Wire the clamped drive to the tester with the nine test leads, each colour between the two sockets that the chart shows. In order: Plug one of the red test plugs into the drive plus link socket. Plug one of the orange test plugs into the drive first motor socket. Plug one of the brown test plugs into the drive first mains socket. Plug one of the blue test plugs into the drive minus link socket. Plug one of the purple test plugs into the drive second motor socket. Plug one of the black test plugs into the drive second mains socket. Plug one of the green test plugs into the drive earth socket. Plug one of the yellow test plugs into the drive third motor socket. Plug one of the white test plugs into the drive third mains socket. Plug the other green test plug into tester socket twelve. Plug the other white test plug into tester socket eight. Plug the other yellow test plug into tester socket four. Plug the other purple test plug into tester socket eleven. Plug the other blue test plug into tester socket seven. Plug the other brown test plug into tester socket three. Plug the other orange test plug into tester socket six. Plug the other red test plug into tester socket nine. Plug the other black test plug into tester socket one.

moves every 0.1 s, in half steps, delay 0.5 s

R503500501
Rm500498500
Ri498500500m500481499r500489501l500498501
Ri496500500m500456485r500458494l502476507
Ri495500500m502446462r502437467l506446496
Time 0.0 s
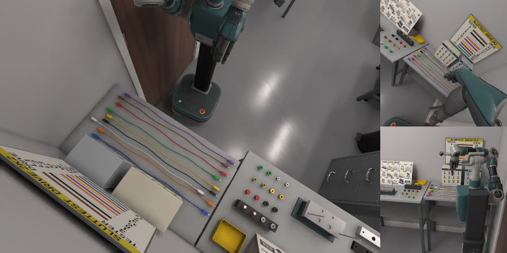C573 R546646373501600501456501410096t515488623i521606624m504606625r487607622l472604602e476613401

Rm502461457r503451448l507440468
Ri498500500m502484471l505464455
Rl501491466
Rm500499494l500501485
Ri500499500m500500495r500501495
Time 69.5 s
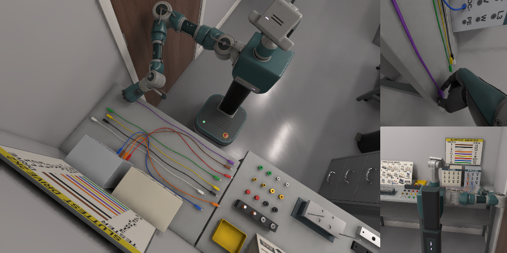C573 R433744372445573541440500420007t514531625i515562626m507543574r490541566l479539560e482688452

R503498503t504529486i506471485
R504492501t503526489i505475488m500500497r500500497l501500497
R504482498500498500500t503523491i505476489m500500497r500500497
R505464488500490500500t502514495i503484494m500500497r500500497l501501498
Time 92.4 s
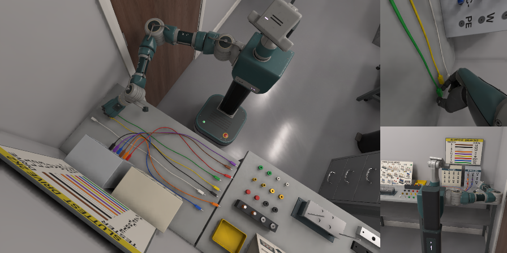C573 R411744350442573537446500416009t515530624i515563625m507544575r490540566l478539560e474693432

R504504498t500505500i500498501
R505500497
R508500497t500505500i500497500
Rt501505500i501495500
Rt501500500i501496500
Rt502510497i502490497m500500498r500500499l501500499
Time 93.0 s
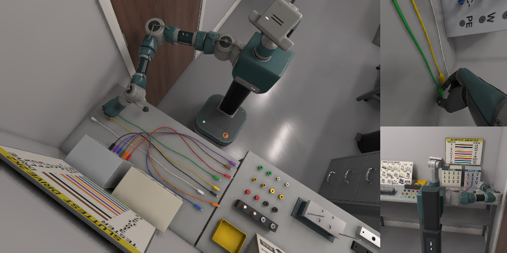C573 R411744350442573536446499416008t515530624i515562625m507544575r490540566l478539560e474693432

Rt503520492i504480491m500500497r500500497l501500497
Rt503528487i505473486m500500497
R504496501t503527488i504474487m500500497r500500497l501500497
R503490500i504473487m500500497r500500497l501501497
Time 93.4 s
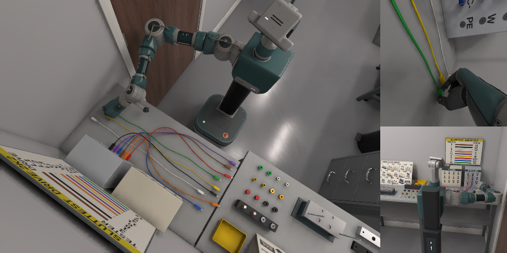C573 R411744349442573536446500416002t514535625i515560626m507544575r490540566l478539560e474694432

R504474496500492500500t504523490i503476489m500500497
R509458490500484500500t504515495i502484494m500500497r500500497l500500498
R516454479500472500500t504511497i501488496m500500497l500500498
R520456469500460500500m500500497r499501497l500500498
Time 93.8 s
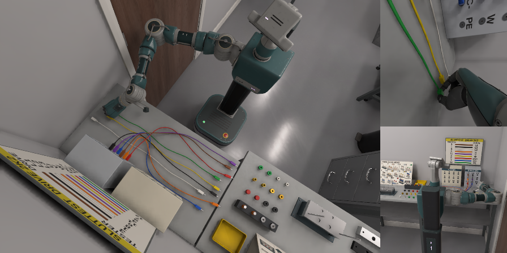C573 R411744349442573536446500416000t515537624i517558625m507544572r490540563l479539557e474693432

R522462463500452500500t503514495i502486495m500500497l500501498
R525468460500448500500t503518494i503484494m500500497
R525474460500446500500t503520492i503481492r500501499l500501499
R525478458500446500500t503523491i504478491m500501498l500501499
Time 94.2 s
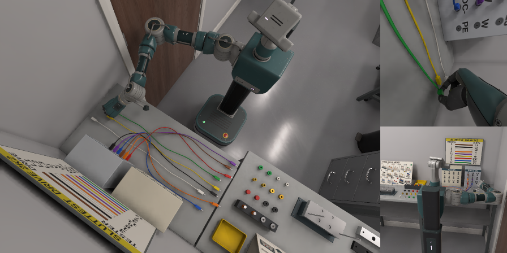C573 R412740348441573533451500413000t513537624i517558625m507544568r491540560l479540554e474692433

R525480458499446501500t504525489i505476489r500502499
R526482456499446501500t504527488i505473487
R525484458500446500500
R523486456500446500500e490496472
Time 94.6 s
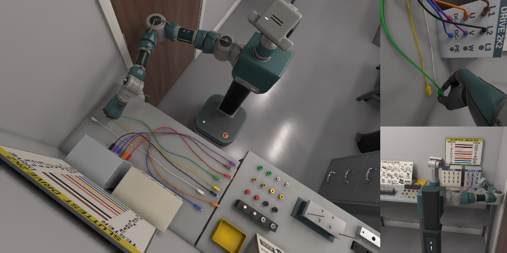C573 R416732340433573512483501402000t515536624i516558625m507544564r490541557l479540552e475690436

R520492456500446500500
R519496455500446500500
R515506454500446500500
R507510453500446500500
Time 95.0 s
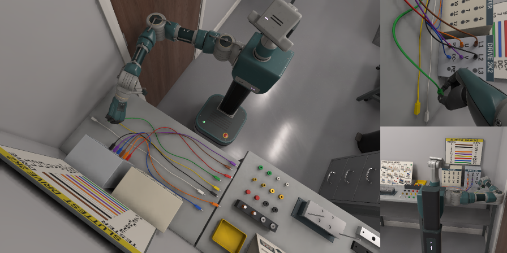C573 R421728329434573485522501403000t514537624i516558625m507545563r490543556l478541551e475690436

R501516457500454500500
R497518462497466500500
R496516472499478501500t505523490i503476489
R495510482t505515495i502484494
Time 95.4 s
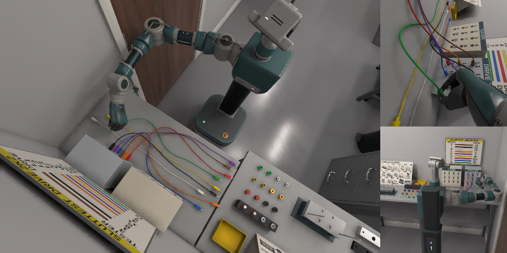C573 R425727319445574461558501419000t514537624i517558626m507545562r490543556l478541551e473690428

Rt504511496i500487495
R501500499500500500500i500487495
hold
Rt502513496i502488496
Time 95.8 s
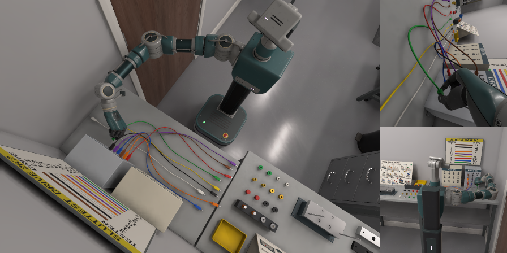C573 R425730309461574445582500442000t514537624i517558626m507545562r490543556l478541551e471695413

hold
R503496500
R500496497500498500500
R498496493
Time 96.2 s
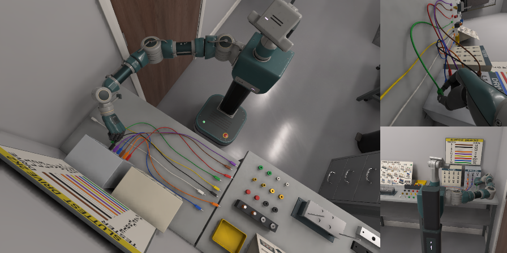C573 R424732306463574443584500446001t516536624i516558625m507545562r490543556l478541551e471696408

R497498489500496500500
R496496486
R497496489
R497498492
R498498496
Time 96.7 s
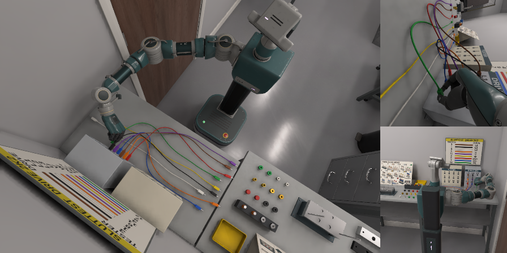C573 R424732306464574443584500446001t516536624i516558626m507545562r490543556l478541551e471696407

R500498497t500514495i502486494
Rt501517494i503483493
Rt501519493i504481492
Rt501522491i504478490
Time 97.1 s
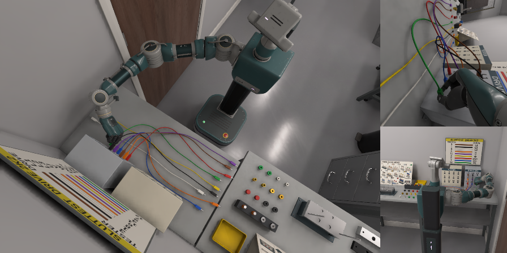C573 R423732303465574442585500448001t516536624i516558626m507545562r490543556l478541551e471696402

Rt502525490i503476489
Rt502527488i502473487
hold
Rt503527488
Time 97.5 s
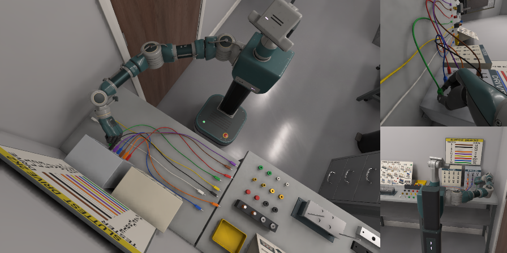C573 R422731303465574442585500448000t516536624i516558625m507545562r490543556l478541551e471696400

hold
R503498497t504529487i506471485
R501498496t504530486i506470484
R498498493
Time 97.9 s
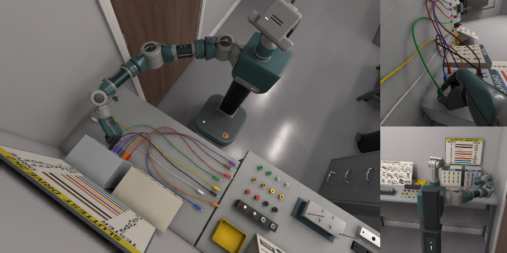C573 R422731303465574442585500448000t515537624i517558625m507545562r490543556l478541551e471696400

R497498492
R497498492
R495498488
R494498486
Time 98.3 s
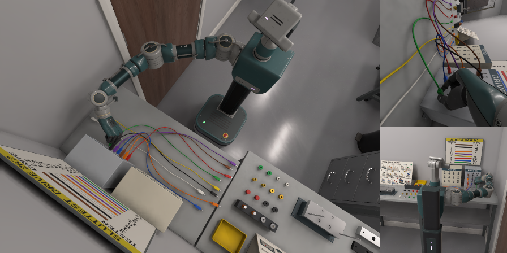C573 R422731303465574443585500448000t515537624i516558625m507545562r490543556l478541551e471696400

R494498486
R492498488
hold
R495498490t500530486
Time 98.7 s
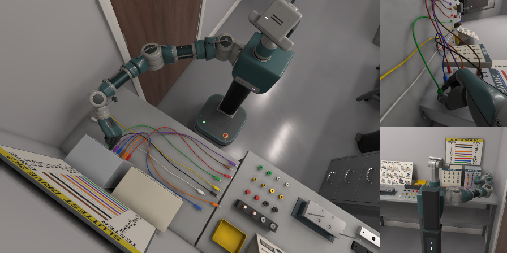C573 R421731302465574443586500448000t516537624i516558625m507545562r490543556l478541551e471695398

R495498490
R497498495
R501498499t502530486
R504498504
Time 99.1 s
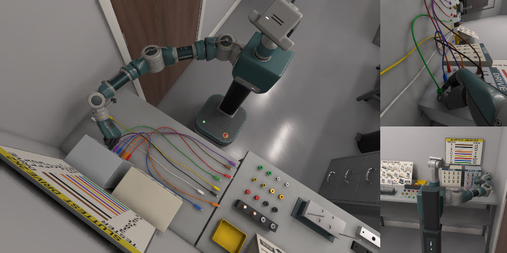C573 R420732300466574443586500448000t517537624i516557625m507545562r490543556l478541551e472695395

R509498508e497496521
R509498508
R507496507t502528487i505474487
Rt503530486i506472486
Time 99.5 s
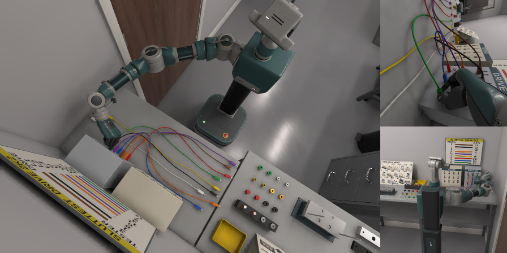C573 R420732301466574443586500448000t517537624i516557625m507545562r490543556l478541551e472695394

Rt504531485i506471485
hold
Rt502516494i503484494
Rt500499500i500499500
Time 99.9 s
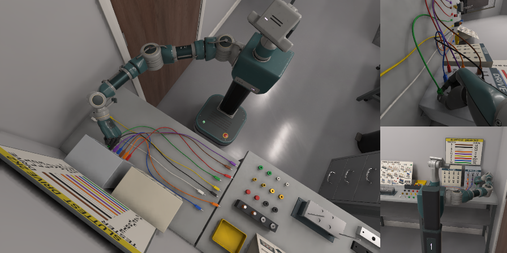C573 R421732301465574442585500448000t516537624i516557625m507545562r490543556l478541551e471695398

Ri500501500
Rt500499500i500501500
Rt501499499i500502499
Rt500498499
Rt500495500i499504499m500499504r500499504l500500502
Ri499504500l500499503
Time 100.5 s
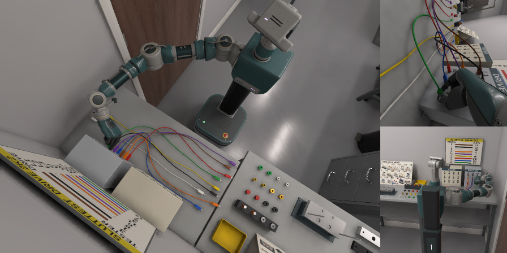C573 R421732301465574442585500448001t516536624i516559626m507545562r490543556l478541551e471695399

R506494503t499497501i499502501m500499508r500497504l501498506
R506488505m499500505r500499505
R508480512501504501500i500499500m499501504r500499505l500500503
R513472522501512501500m500500502r500501503l500500502
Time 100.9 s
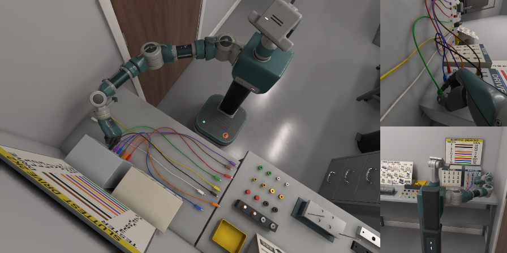C573 R421731302465574442585500448005t516534624i516561625m507545562r490543556l478541551e471695399

R516470533500524500500m500500502r500500502l500500502
R514476542500534500500m500500502
R511484545500544500500m500500502
R508492545500548500500r500500501
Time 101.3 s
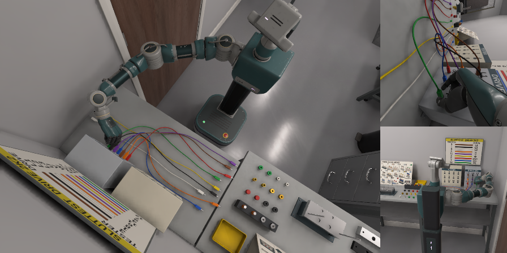C573 R421730302465574442585500448010t515529624i515565626m507544570r490540562l479539557e471694400

R507498544500550500500m500500501
R504502544499550499500m500500501
R499502543499552499500
R495504544500552500500
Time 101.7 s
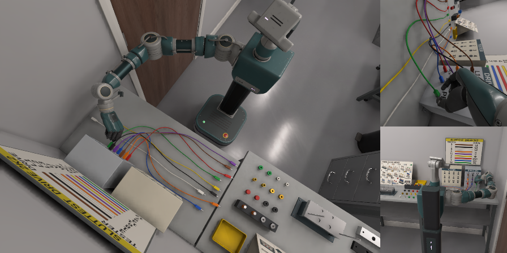C573 R423725309456574450576501435010t515529625i515564625m506544572r490540565l478539559e471692413

R492506541500552500500
R492510539500552500500
R491512537500552500500
R489514533499552501500e497498497
